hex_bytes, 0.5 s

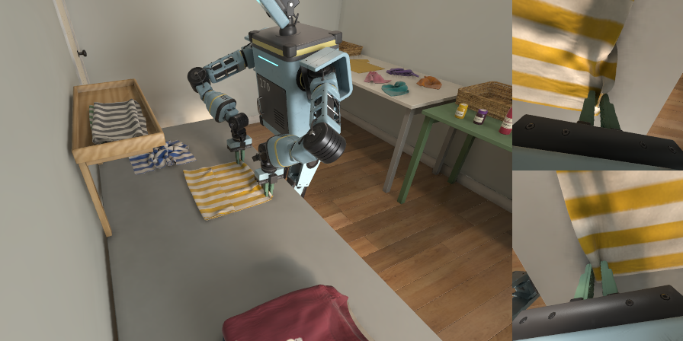R -77 798 1270, 1 100 -1, -89 0 -45, 13. L 53 798 1017, 0 100 1, 90 0 44, 11. Base. Camera 1611, 0 56 83, 100 0 0

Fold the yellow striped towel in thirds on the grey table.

7FF81A7FF7FA8027F7F108007DD7FF7F07E37FFEE1800800800
